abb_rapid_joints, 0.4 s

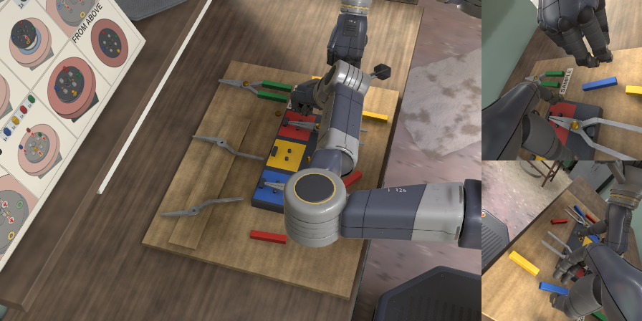R joints 66 69 -70 92 104 -96 -66, 417 -254 99, 0 0 -100, -5 100 0, 19, tips 15 30 124, 24 63 125, 6 64 126, -10 40 66, -21 39 60. L joints 7 88 -95 90 62 -57 46, 461 -125 73, 0 0 -100, -70 72 0, 96, tips 15 11 123, 24 -100 126, 6 -104 126, -10 -40 66, -22 -39 59. Torso joints 497. Base. Camera 267 815 1094, 24 -59 -77, -95 -32 -5
T_ROB_R: MoveAbsJ [66.2,68.5,-70.2,92.1,103.6,-96.1,-66.3], vmax, fine, tool0;
T_ROB_R: g_MoveTo 19.0;
T_ROB_R: Set_thumb [14.5,29.5,124.2];
T_ROB_R: Set_index [24.1,63.5,125.4];
T_ROB_R: Set_middle [6.0,63.5,125.6];
T_ROB_R: Set_ring [-9.6,40.4,66.3];
T_ROB_R: Set_little [-21.0,39.4,59.5];
T_ROB_L: MoveAbsJ [7.2,87.5,-94.8,90.1,61.7,-57.1,46.1], vmax, fine, tool0;
T_ROB_L: g_MoveTo 96.0;
T_ROB_L: Set_thumb [15.3,11.3,123.0];
T_ROB_L: Set_index [23.5,-99.6,126.2];
T_ROB_L: Set_middle [6.5,-103.6,125.7];
T_ROB_L: Set_ring [-10.1,-39.9,65.8];
T_ROB_L: Set_little [-21.6,-39.1,59.4];
Set_torso [497.2];
Set_base [0.0,0.0,0.0];

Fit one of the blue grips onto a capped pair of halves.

T_ROB_R: MoveAbsJ [53.7,68.3,-72.9,79.6,102.3,-96.9,-80.6], vmax, fine, tool0;
T_ROB_R: g_MoveTo 23.0;
T_ROB_R: Set_thumb [14.5,27.9,124.2];
T_ROB_R: Set_index [24.1,66.0,125.4];
T_ROB_R: Set_middle [6.0,66.1,125.7];
T_ROB_R: Set_ring [-9.6,40.5,66.4];
T_ROB_R: Set_little [-20.7,39.4,59.5];
T_ROB_L: MoveAbsJ [23.9,87.7,-93.0,95.6,75.5,-52.0,19.7], vmax, fine, tool0;
T_ROB_L: g_MoveTo 67.8;
T_ROB_L: Set_thumb [15.5,-3.3,124.6];
T_ROB_L: Set_index [23.4,-86.0,125.8];
T_ROB_L: Set_middle [6.3,-82.4,125.3];
T_ROB_L: Set_little [-21.4,-39.1,59.5];
Set_torso [500.3];
Set_base [-0.1,0.0,0.0];
